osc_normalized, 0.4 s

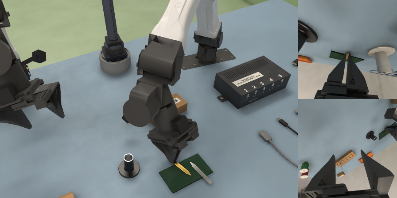R 294 -225 121, 38 21 -90, 18 94 30, 75. L 408 31 14, 51 22 -83, -40 92 0, 8. Camera 782 -158 594, -69 24 -69, 33 95 1

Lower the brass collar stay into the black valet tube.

[0.000, 0.000, 0.000, 0.000, 0.000, 0.000, -1.00, -0.012, 0.014, 0.039, 0.015, 0.015, 0.001, 0.92]
